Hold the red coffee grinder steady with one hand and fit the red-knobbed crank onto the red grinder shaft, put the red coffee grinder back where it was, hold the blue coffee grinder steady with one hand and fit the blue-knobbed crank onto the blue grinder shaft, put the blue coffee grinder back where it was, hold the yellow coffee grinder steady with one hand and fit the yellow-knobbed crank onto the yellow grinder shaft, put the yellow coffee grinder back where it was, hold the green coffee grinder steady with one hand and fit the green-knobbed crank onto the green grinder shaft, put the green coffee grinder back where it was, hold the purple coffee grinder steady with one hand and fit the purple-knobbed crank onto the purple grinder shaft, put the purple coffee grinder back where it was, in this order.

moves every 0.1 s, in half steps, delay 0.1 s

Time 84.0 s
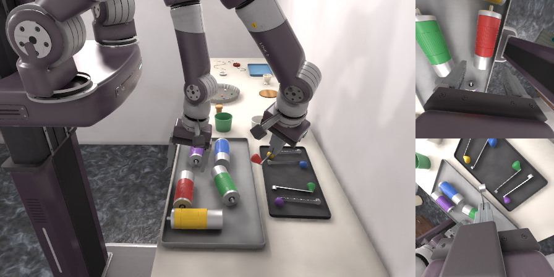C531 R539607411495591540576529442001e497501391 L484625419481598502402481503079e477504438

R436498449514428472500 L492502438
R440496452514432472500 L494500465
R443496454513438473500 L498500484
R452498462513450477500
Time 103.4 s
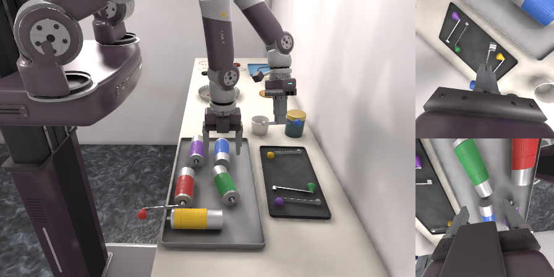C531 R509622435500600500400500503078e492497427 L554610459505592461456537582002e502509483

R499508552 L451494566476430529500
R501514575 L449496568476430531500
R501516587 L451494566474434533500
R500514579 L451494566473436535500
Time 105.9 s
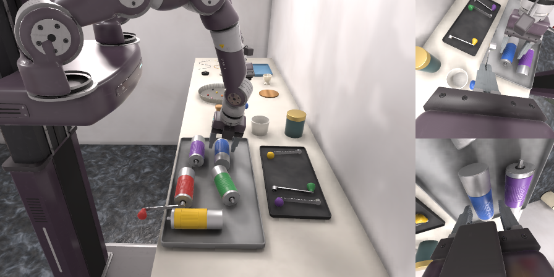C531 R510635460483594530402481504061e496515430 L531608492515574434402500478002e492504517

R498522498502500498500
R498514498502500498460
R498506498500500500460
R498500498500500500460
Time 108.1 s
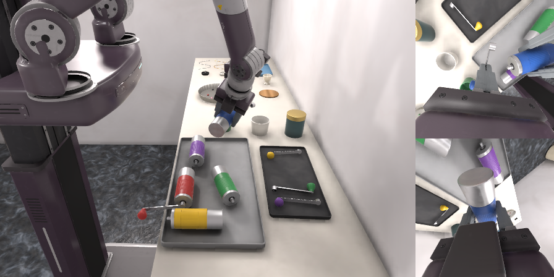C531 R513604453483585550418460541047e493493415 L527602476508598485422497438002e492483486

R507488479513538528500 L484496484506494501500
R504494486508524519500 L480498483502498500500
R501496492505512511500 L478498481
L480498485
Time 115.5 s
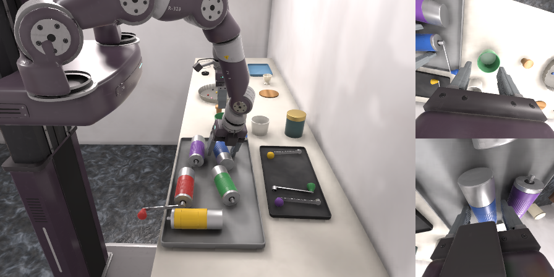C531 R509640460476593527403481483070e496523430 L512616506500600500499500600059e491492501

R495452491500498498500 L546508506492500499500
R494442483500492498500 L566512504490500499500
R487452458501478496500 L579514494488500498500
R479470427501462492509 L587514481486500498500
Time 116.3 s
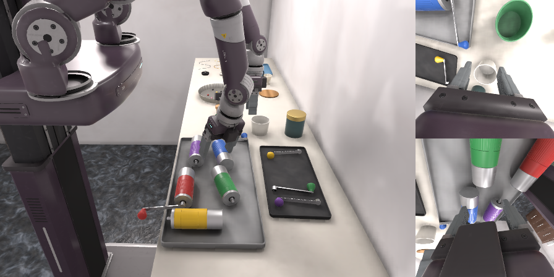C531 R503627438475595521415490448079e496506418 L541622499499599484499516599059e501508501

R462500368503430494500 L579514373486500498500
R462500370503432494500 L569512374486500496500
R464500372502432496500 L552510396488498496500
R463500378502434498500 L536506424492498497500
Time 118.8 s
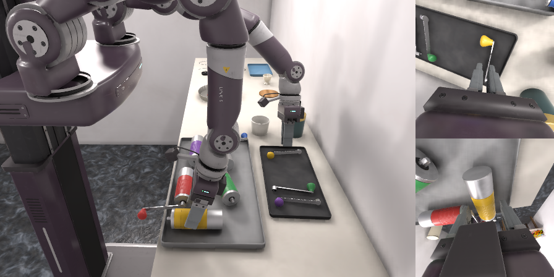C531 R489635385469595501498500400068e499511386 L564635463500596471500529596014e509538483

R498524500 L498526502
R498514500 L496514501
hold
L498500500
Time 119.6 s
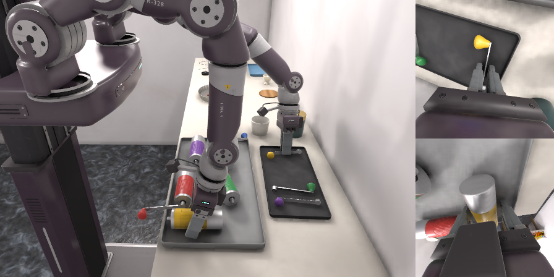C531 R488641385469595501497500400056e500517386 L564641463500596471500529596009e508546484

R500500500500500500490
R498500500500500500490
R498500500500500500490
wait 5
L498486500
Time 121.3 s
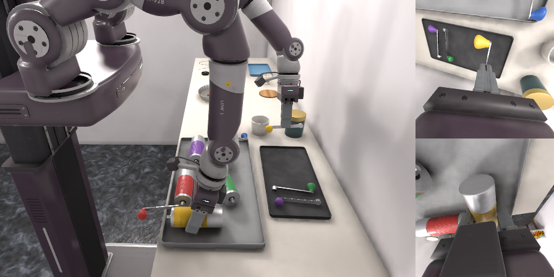C531 R489639385469595501497500400050e499514386 L559613461501596472512527595002e505512482

R504398513504502499500 L392444464508572485500
R516394532512508498500 L388468464508576485500
R531398556523512497500 L386486463508576487500
R548414581533518494500 L388496464507576489500
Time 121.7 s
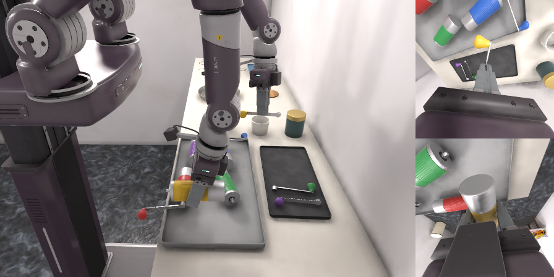C531 R490618389471596506495504400050e493495387 L537601454501597478560518578002e493492476

R556434596539522493500 L388498464505578489500
R558456598541522495500 L388498464505578491500
R553474591539520495500 L388498464505578491500
R543488572533516496500 L392498464505576493500
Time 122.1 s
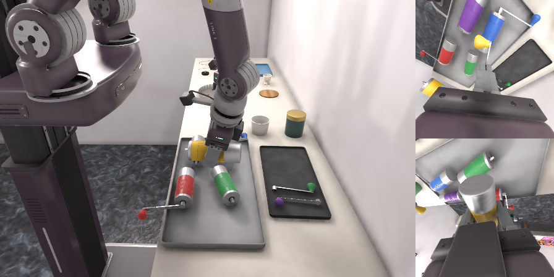C531 R501604407477592532481529406050e489486390 L514601446499599483594507533002e481484469

R530494550525512497500 L400498465505570493500
R517496528514508498500 L425500468505558495500
R506496513 L453500474502546496500
L482498482500528500500
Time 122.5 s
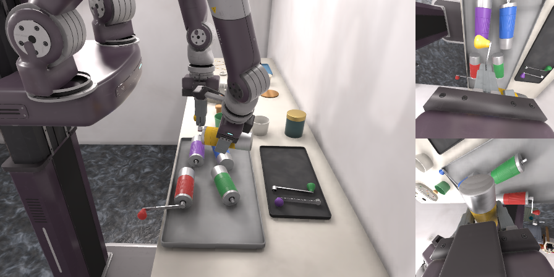C531 R508603419483585550474545414050e491490391 L494601438498599488599500484002e470481462

L504498486500514500500
L513498492
L511498495
hold
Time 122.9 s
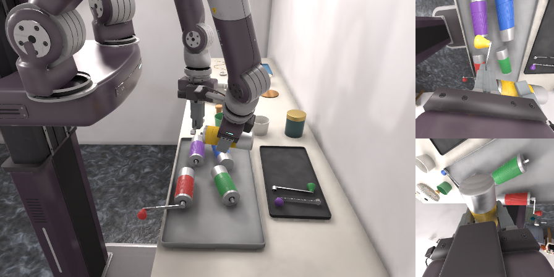C531 R509603419483585550473545415050e491490391 L493601435497599490595500470002e470481460

L500498500
hold
L500498500
hold
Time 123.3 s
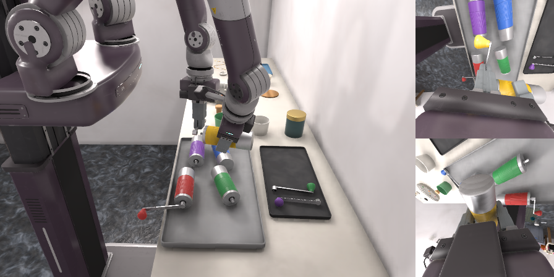C531 R509603419483585550473545415050e491490391 L494601435497599489595500470002e470482460

hold
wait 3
L498500504
hold
hold
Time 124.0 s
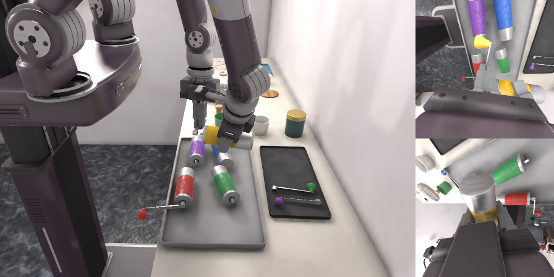C531 R509603419483585550473545415050e491490391 L494601435497599489595500470002e470482460

hold
L500500500
L502500498
L506500497
L508500497
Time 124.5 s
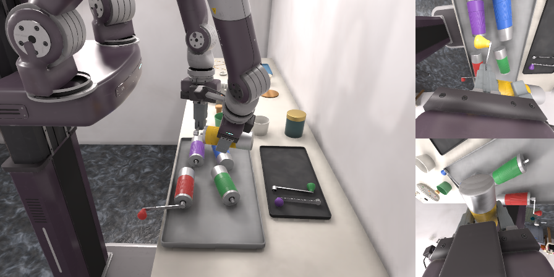C531 R509603419483585550473545415050e491490391 L495601434497599489595500470002e470482459

L510498497
L510498497
L508498499
L508498499
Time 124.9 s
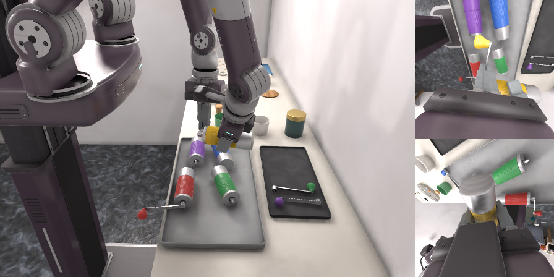C531 R509603419483585550473545415050e491490391 L497601434497599489595500470002e472483459

L506498499
hold
hold
L500498500
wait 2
L500498500500500500519
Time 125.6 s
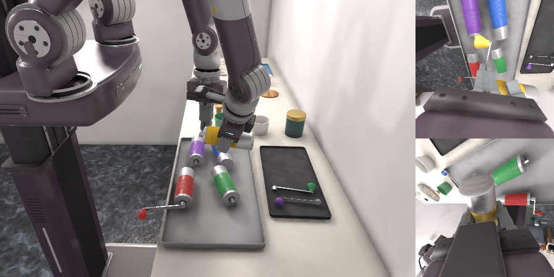C531 R509603419484585550473545415050e491490391 L498601433497599489595500470002e473483459

hold
hold
hold
L498492502
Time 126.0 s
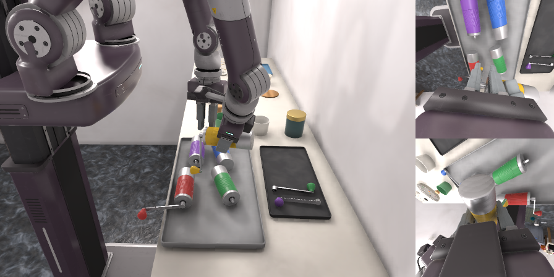C531 R509603419483585550473545415050e491490391 L499601433497599489595500470021e473483459

L498482504
R497498496 L497466506
R493498489498498500500 L493452507
R486498466492496501500 L484450512500498500500
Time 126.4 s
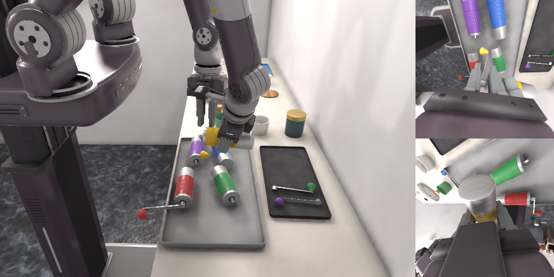C531 R509603419483585550473545415050e491490391 L499597434497599489595500470021e471481460

R476498436486492500500 L474458515502494500500
R465498409480490501500 L472474513502482502500
R460500388473486503500 L478492511501466504500
R457500376469484504500 L491504511503452504540
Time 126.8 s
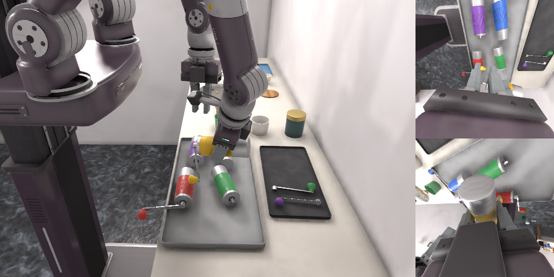C531 R504603406481589542478537410050e489487386 L495589436497599489597500476021e465474464

R456500373469484506500 L505512511505442507540
R457500378471484506500 L511514509505438507540
R458500386471484506500 L511516509503436504540
R462506400473486505500 L511516509503436504540
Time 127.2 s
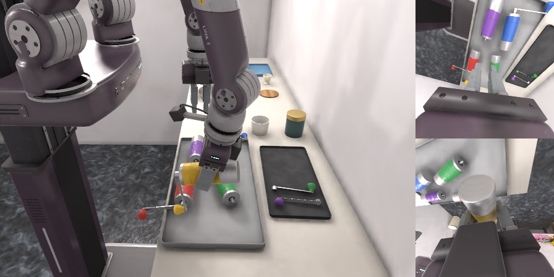C531 R495604379474594521488518402050e485484376 L495591438497600491598505517021e467474464

R470518420479488505500 L511516509503436504540
R477536441483492504500 L511514509504434502526
R487552460488496502500 L513514510504434502500
R492556481494496501500 L511516509503436504500
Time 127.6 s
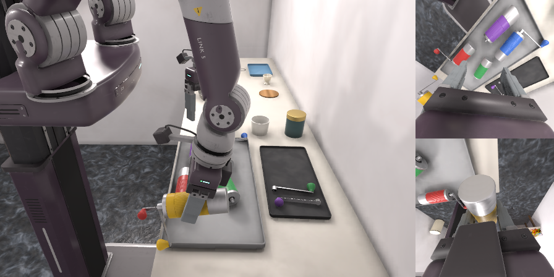C531 R489608361470595504496503400050e485488369 L498595440498600492578507562080e471477462

R495546495 L513516510503436504500
R497532510498500500500 L511516509504436502500
R497518522 L509516509504436502500
R497510536 L511514509502434502500
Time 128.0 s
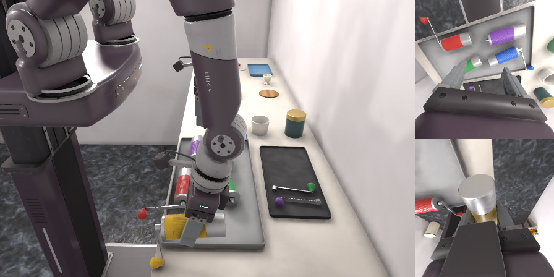C531 R488619359469595501497501400050e489497366 L501599441498600494540506592080e475480461

R500508548 L511514509502434502500
R499510558 L511516511504436502500
R500512566 L513516510504436501500
R500516566 L513516508504436501500
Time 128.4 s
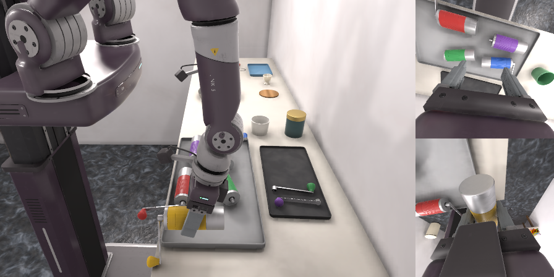C531 R488622368469595501497500400050e492499373 L503602443498600495491504600080e479482461

R500524564 L511516509502436500500
R499534556 L511514509502434500500
R498544546 L511514509502434500500
R498548532 L511516507502436500500
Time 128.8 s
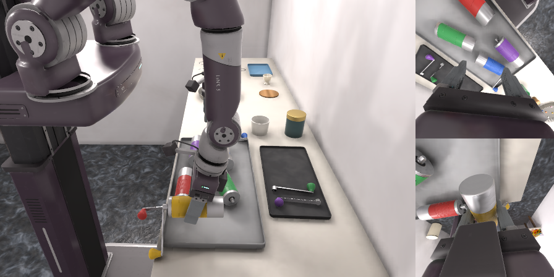C531 R489628381469595500497500400050e496504383 L507606444499600497445502584080e482485460

R498546516 L511516507502436500500
R499540504 L511516507504434501500
R498530500 L511514507504434501500
R498520500 L511514509502436500500
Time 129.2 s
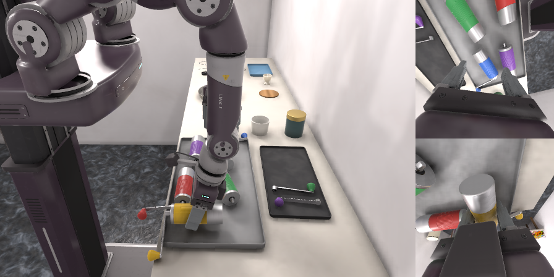C531 R488638385469595501497500400050e499514386 L510610446499600498412500548080e485489460

R498510502 L511516509502436498500
L511516509502438498500
L509516507502444498500
L507524507500456498500
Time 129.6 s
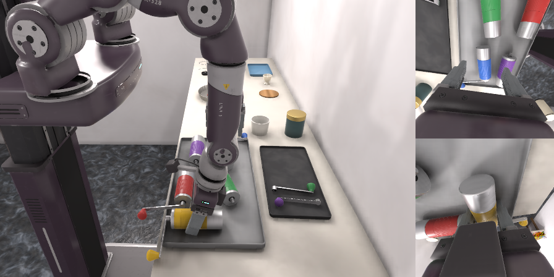C531 R488641385469595501497500400050e499517386 L512614448499600500400499501080e488492460

L503534504500470500500
L501532504500482500500
L499520504
R498500502500500500520 L500508502
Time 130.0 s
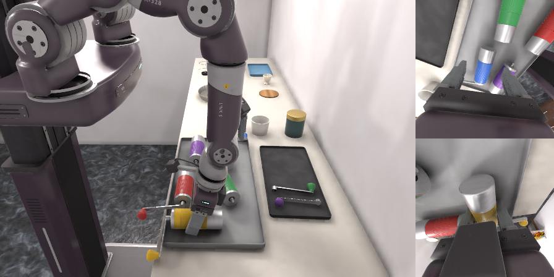C531 R488641385469595501497500400050e499517386 L514620448499600500403499476080e491498460

hold
hold
R500500500
hold
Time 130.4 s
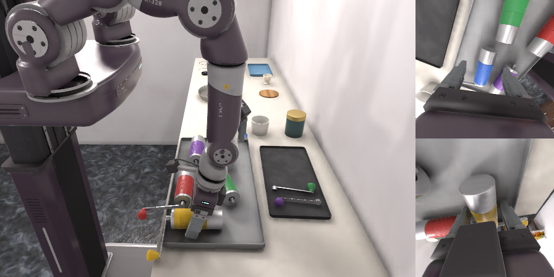C531 R488642385469595501497500400070e499517386 L514622449500600500403499476080e491499459

R498498502
hold
hold
hold
R498486500
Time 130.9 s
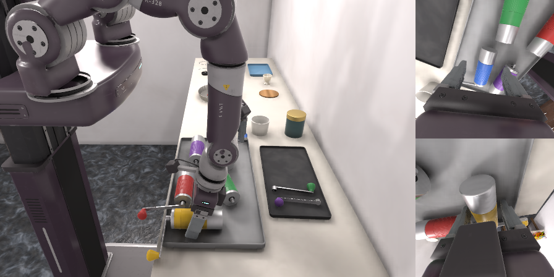C531 R488642385469595501497500400070e499517386 L514622449500600500403500476080e491499459

R498468500
R500448500500502500500
R502436500498506500500
R512444498496518498500
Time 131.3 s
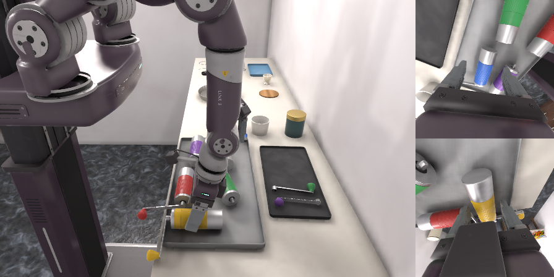C531 R489634385470595501496500400070e498511386 L514622448499600500403499476080e491499459

R523460493493532495489
R534480488491548495500
R542492487489560495500
R546498488489566493500
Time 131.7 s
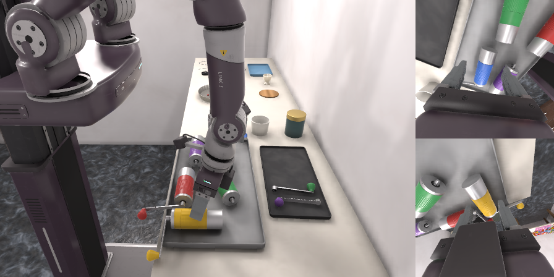C531 R495627383474596503468495405059e495503384 L514622449500600500403499476080e491499459

R548498488489568493500
R547498492491568493500
R547498494493568493500
R547500498493566495500
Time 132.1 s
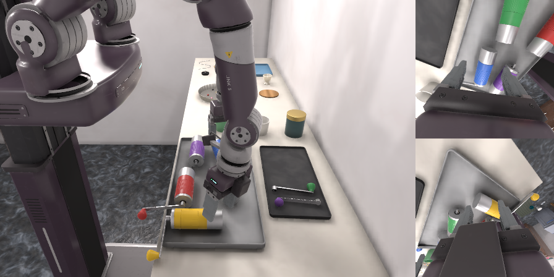C531 R506627381481598507425491434059e496503381 L514622448500600500403500476080e491499459

R548498502495566495500
R550498506497568496500
R547498510499568496500
R548498516499568496500
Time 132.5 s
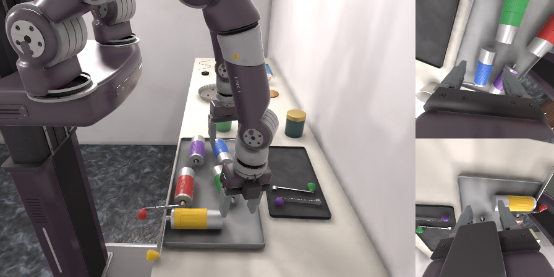C531 R516627381488599511403491480059e497505380 L514622448500600500403500476080e491499459

R548498520498568498500
R549496524500568498500
R547498528504568499500
R548498534504568499500
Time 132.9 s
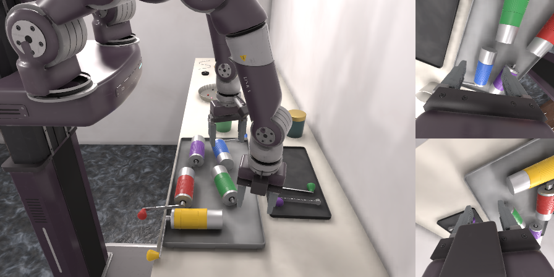C531 R527627385496599515405492531059e499507382 L514622449500600500403500476080e491499459

R548498538506568501500
R551496543506568501500
R549496547508568501500
R548496548510568501500
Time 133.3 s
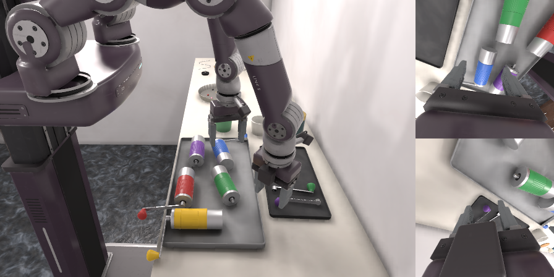C531 R538627394503598518433489573059e501509386 L514622448500600500403500476080e491499459

R550496553510566503500
R549498557512566504500
R549498559514566504500
R545498556514562504500
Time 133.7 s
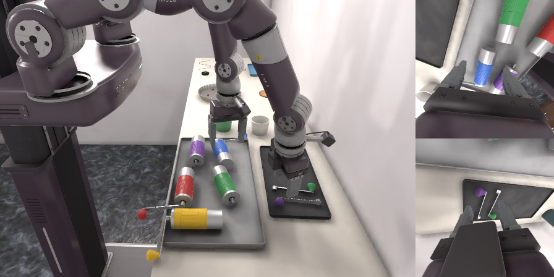C531 R550627405511597522478481596059e503513392 L514622449500600500403500476080e491499459

R542496552514556504500
R531496540512544504500
R519498529508530503500
R510498515504516501500
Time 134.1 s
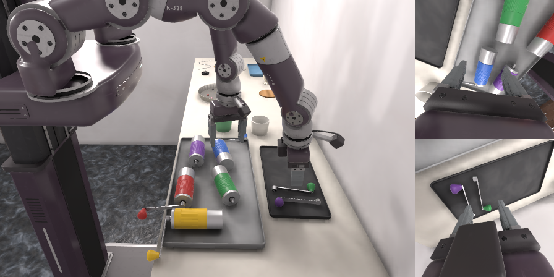C531 R558627415516595525515472595059e505516398 L514622449500600500403500476080e491499459

hold
hold
hold
hold
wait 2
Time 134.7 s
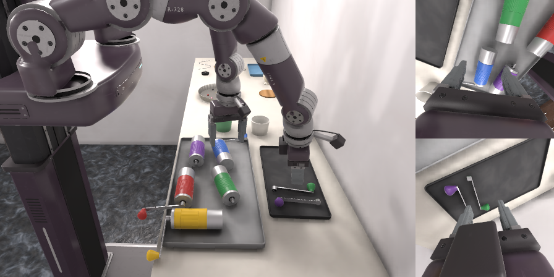C531 R559627416517595525519471594059e505517399 L514622449500600500403499476080e491499459

R496510499500500500460
R494524499500500500460
R494542497500500500473
R494552497
